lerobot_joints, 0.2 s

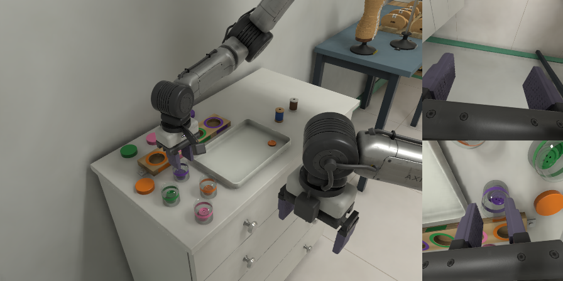R joints 6 34 -13 91 34 -89 103, 425 -394 65, 0 0 -100, 100 -3 0, 32. L joints 36 8 -60 88 34 -100 60, 449 -15 142, 0 0 -100, 0 100 0, 94. Torso joints 521. Base. Camera 823 136 618, -55 -57 -61, -69 72 -5
{"right_j1.pos": 5.8, "right_j2.pos": 33.9, "right_j3.pos": -12.6, "right_j4.pos": 90.5, "right_j5.pos": 34.3, "right_j6.pos": -89.4, "right_j7.pos": 102.7, "right_grip.pos": 34, "left_j1.pos": 35.5, "left_j2.pos": 7.6, "left_j3.pos": -59.9, "left_j4.pos": 88.3, "left_j5.pos": 34.4, "left_j6.pos": -100.1, "left_j7.pos": 60.0, "left_grip.pos": 100, "t1.pos": 520.9, "forward.pos": 0.0, "left.pos": 0.0, "turn_left.pos": 0.0}

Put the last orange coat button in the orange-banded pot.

{"right_j1.pos": 0.5, "right_j2.pos": 34.6, "right_j3.pos": -11.4, "right_j4.pos": 97.5, "right_j5.pos": 34.0, "right_j6.pos": -90.6, "right_j7.pos": 105.5, "right_grip.pos": 34, "left_j1.pos": 35.5, "left_j2.pos": 7.7, "left_j3.pos": -59.9, "left_j4.pos": 88.4, "left_j5.pos": 34.4, "left_j6.pos": -100.1, "left_j7.pos": 60.1, "left_grip.pos": 100, "t1.pos": 520.9, "forward.pos": -0.2, "left.pos": 0.0, "turn_left.pos": 0.0}
